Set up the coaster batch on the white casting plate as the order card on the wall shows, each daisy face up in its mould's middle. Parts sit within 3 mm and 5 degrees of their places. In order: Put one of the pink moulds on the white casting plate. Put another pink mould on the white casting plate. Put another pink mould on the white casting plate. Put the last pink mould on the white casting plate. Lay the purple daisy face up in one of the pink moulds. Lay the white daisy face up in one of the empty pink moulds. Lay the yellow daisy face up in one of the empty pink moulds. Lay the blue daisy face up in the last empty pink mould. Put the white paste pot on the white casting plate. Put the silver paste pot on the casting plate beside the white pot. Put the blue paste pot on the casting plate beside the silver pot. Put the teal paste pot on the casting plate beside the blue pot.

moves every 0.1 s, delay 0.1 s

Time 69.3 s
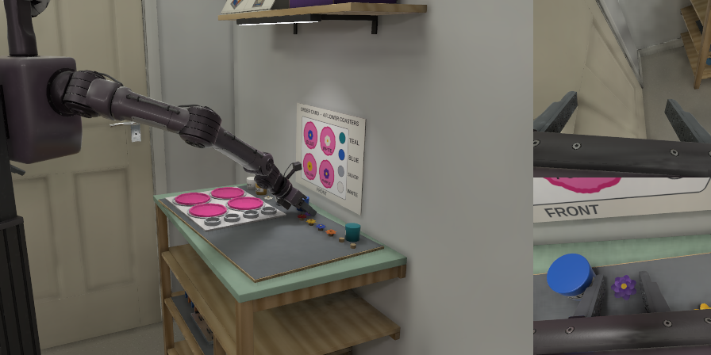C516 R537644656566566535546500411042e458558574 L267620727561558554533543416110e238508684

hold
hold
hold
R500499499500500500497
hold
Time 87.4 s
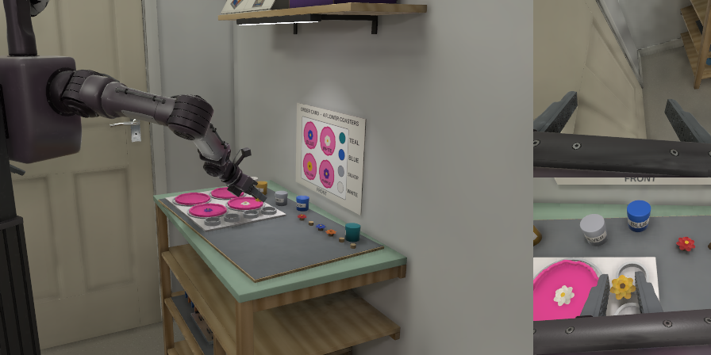C516 R491631657561565545559500419032e456550556 L267620727561558554533543416110e238508684

R454500525500497500500
R454499525
R454499525500497500500
R454499525500497500500
R455500524500497501500
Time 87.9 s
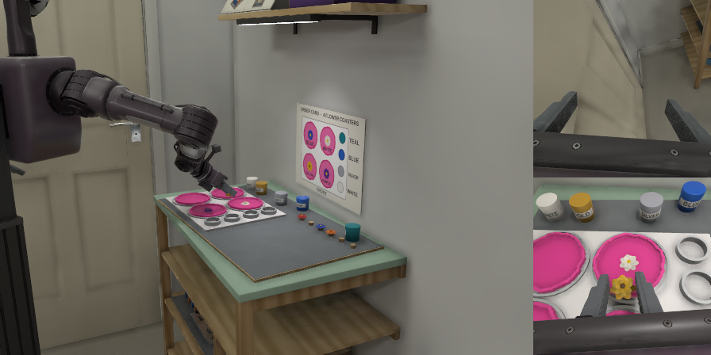C516 R465631671559565548563499423032e457560568 L267620727561558554533542416110e238508684

R454501524500497501500
R455502524500497500500
R457506523501498500500
R461510521501498500500
R472513514500498500500
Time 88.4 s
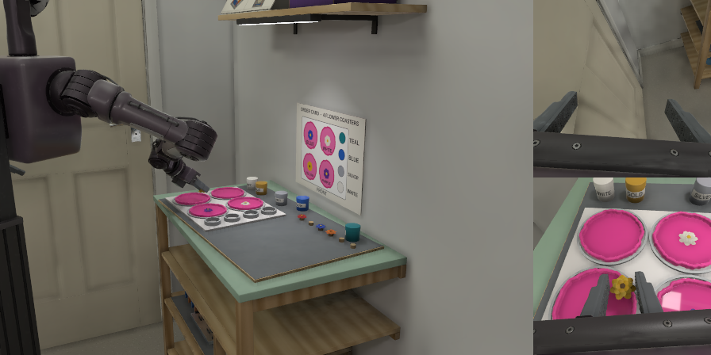C516 R439634686556565551567500426032e453570585 L267620728561558554534542416110e238508684

R485513507
R495509502
hold
hold
hold
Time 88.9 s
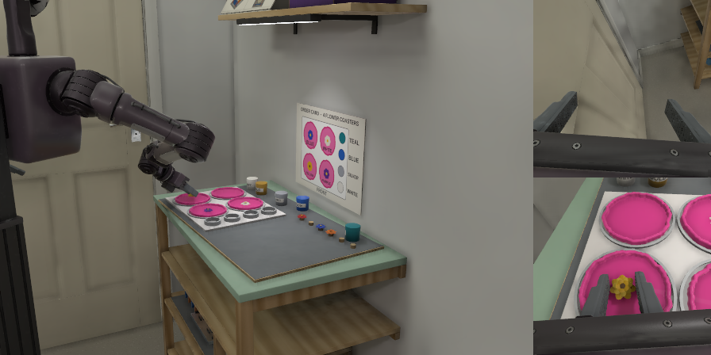C516 R435638688555566551568500427032e452571590 L267620727561558554533542416110e238507684

hold
hold
R501500498
hold
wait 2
R500503499
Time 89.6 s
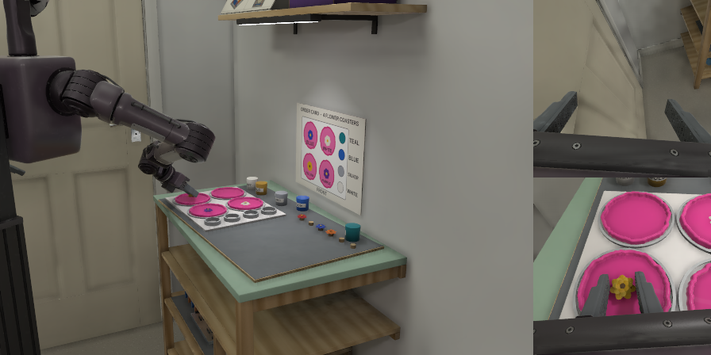C516 R435638688555566551568500427032e452571589 L267620727561558554533542416110e238507684

R500506499
R501507499
R500506499501500500511
R500503499
hold
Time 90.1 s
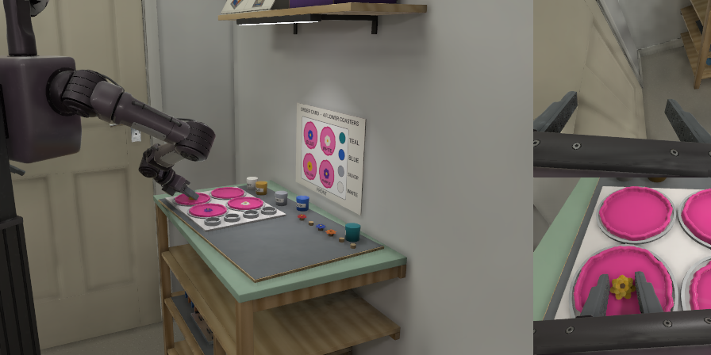C516 R435641688555565552568500427032e452570591 L267620728561558554533542416110e238507684

hold
hold
hold
hold
hold
R502489497
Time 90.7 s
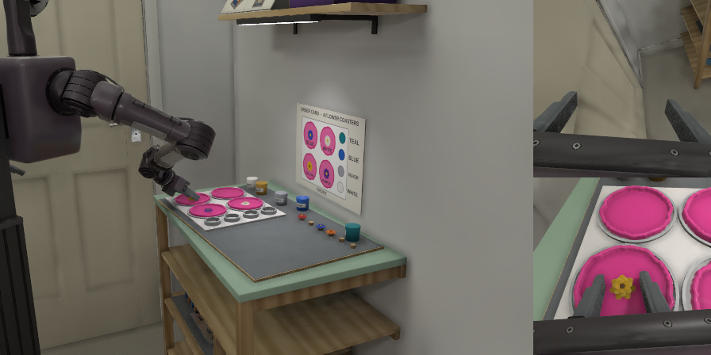C516 R435641688555565552568500427043e452570591 L267620727561558554533542416110e238507684

R507477494500502500500
R519473485500504500500
R530475477500506499500
R539484472500506499500
R544495469500507500500
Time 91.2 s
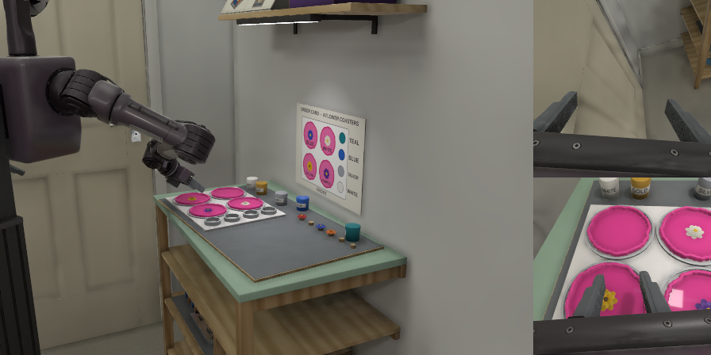C516 R447630679560565547562500422043e453570577 L267620727561558554533542416110e238507684

R545500468501507500500
R544500468501507499500
R544499468500507499500
R544500467500507500500
R544500467500507500500
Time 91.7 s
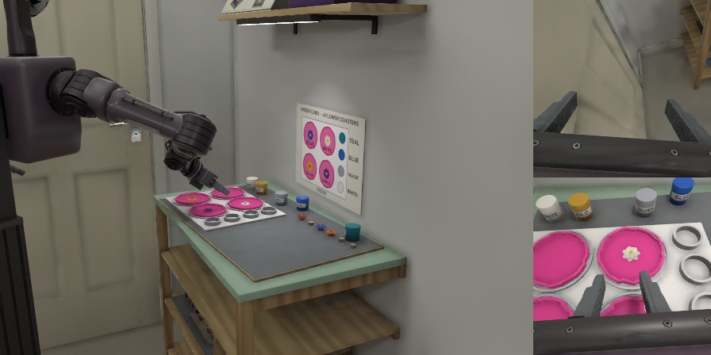C516 R469630664565565540552500415043e455558561 L267620727561558554533542416110e238508684

R544500467500506499500
R544500467500506499500
R544500467500507500500
R544499468501507500500
R544499468501507499500
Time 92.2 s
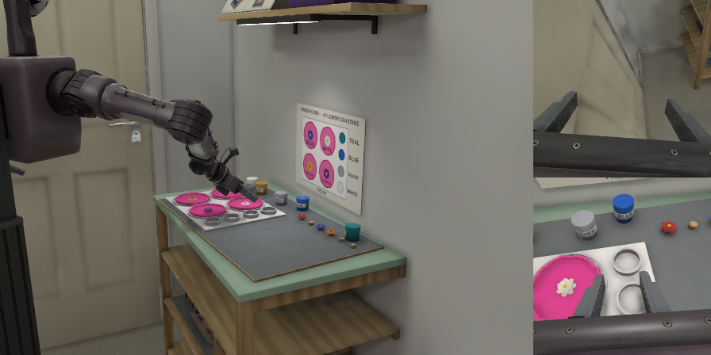C516 R494630647570564531541500409043e454549551 L267620727561558554533542416110e238508684

R543499468500507499500
R543500468500507500500
R543500467500507500500
R543501467500507499500
R542503469500506499500
